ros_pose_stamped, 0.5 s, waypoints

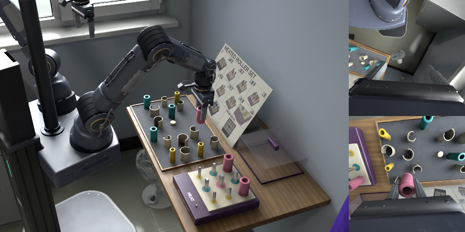R 473 -299 162, 0 1 -100, 30 95 1, 35. L 282 257 370, 0 0 -100, 0 100 0, 110. Base. Camera -458 -1268 1161, 51 62 -60, 78 -62 2
right_pose: {position: {x: 0.4729, y: -0.2987, z: 0.1622}, orientation: {x: 0.153, y: 0.988, z: 0.003, w: 0.000}}
right_gripper: {position: 0.0353}
left_pose: {position: {x: 0.2820, y: 0.2570, z: 0.3697}, orientation: {x: 0.000, y: -1.000, z: 0.000, w: 0.001}}
left_gripper: {position: 0.1100}
base: {forward: 0.0000, left: 0.0000, turn_left: 0.000}

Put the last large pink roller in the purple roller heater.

right_pose: {position: {x: 0.3886, y: -0.4783, z: 0.1760}, orientation: {x: 0.154, y: 0.988, z: 0.002, w: 0.000}}
right_gripper: {position: 0.0255}
left_pose: {position: {x: 0.2819, y: 0.2568, z: 0.3698}, orientation: {x: 0.000, y: -1.000, z: 0.000, w: 0.001}}
base: {forward: 0.0000, left: 0.0003, turn_left: 0.000}
